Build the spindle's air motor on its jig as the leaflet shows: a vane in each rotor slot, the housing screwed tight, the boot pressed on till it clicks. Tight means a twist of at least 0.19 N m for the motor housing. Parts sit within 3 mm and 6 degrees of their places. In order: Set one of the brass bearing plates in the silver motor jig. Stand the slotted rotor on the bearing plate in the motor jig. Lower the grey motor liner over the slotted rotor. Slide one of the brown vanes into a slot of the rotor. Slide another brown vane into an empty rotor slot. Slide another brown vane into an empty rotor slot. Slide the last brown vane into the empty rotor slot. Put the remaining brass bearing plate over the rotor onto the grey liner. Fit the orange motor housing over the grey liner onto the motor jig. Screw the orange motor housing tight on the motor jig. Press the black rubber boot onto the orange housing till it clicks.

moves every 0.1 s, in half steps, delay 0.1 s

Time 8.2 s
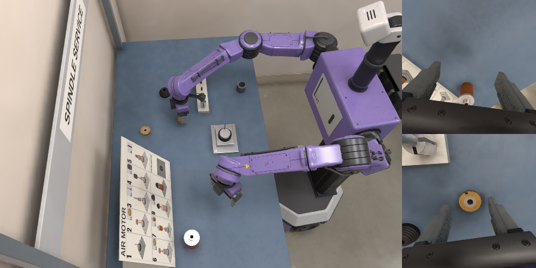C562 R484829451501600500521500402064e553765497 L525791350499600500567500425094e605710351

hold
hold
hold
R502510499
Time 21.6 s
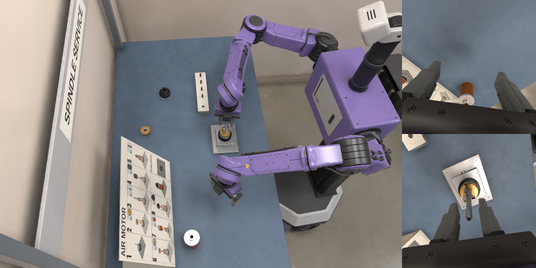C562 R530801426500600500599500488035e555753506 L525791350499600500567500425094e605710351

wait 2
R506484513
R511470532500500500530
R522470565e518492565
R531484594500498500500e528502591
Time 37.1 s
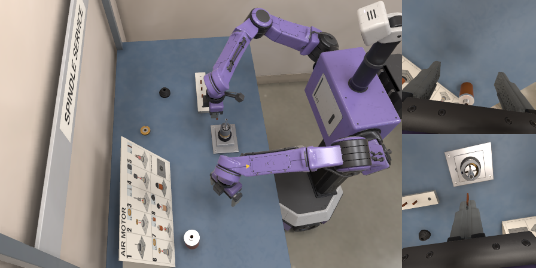C562 R518791426500600501508501400002e558741502 L525791350499600500567500425094e605710350

R528540484
R535534499
R526520503
hold
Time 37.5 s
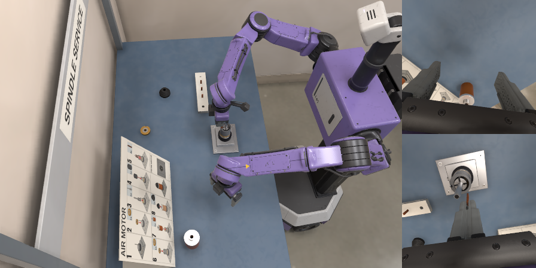C562 R524798423500600500508500400002e557743500 L525791350499600500567500425094e605710350

hold
hold
hold
R501506511
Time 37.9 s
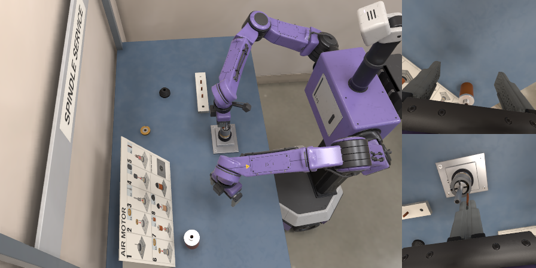C562 R524798423500600500508500400002e557743500 L525791350499600500567500425094e605710350

R501512517
R502516519
R502516514
R500516509
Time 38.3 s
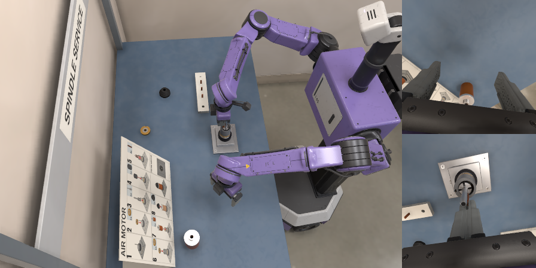C562 R525800425500600500508500400002e557743503 L525791350499600500567500425094e605710350

R501514502
hold
hold
R500500500
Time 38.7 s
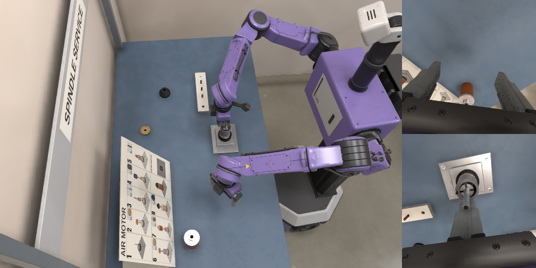C562 R525802426500600500508500400002e557744504 L525791350499600500567500425094e605710350

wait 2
R500508500
R500516500
R500522500e496516500
R500524500e496516500
R500524500e496516500
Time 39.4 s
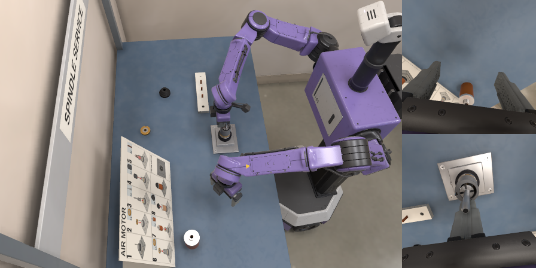C562 R525805426500600500508500400002e557746504 L525791350499600500567500425094e605710350

R500522500e496510497
R500514500e498508501
Re499502498
hold
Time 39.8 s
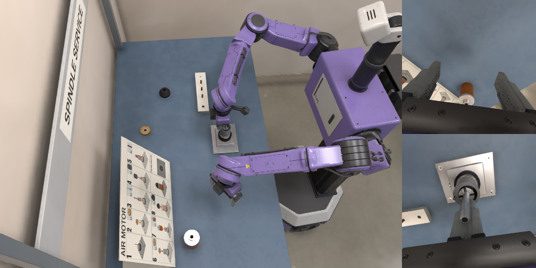C562 R524809426500600500508500400002e556748504 L525791350499600500567500425094e605710350

hold
hold
R501500502500502500514
hold
hold
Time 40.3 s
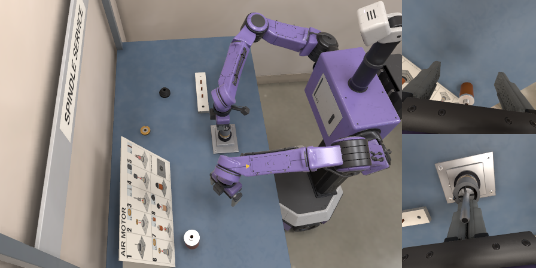C562 R524809426500600500508500400016e556748504 L525791350499600500567500425094e605711350

hold
hold
hold
R491480500
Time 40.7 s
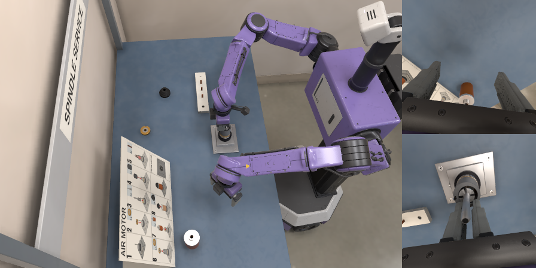C562 R525809426500600500507500400016e556748504 L525791350499600500567500425094e605711350

R481460498
R473444500e502482486
R469442506e502486490
R471450536
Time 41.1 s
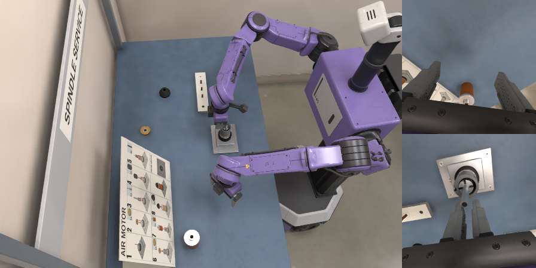C562 R521802426500600500507500400016e557745502 L525791350499600500567500425094e605710350

R473464568
R474482599e515500573
R473498615e517514583
R472514622e521522585
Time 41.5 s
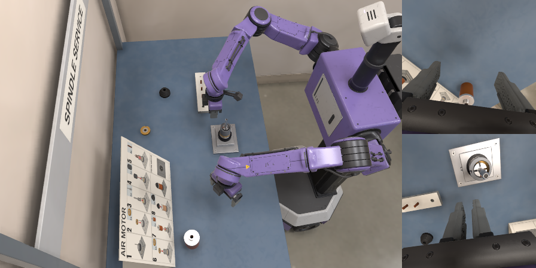C562 R516796436500600500507500400016e558743509 L525791350499600500567500425094e605710350

R472522622e526522583
R473530619502498499500e527526576
R473536619e529530570
R474544617e528534562
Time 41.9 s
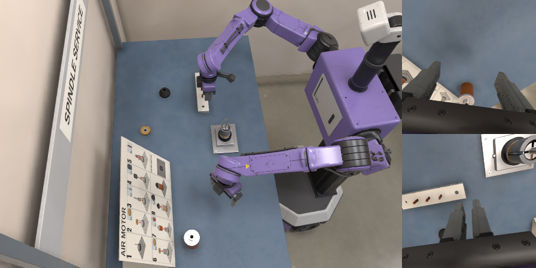C562 R511799459500600500507500400016e563748525 L525791350499600500567500425094e605710350

R473548615e529534557
R474554612e529534551
R474558608e528532544
R477564600e524534537
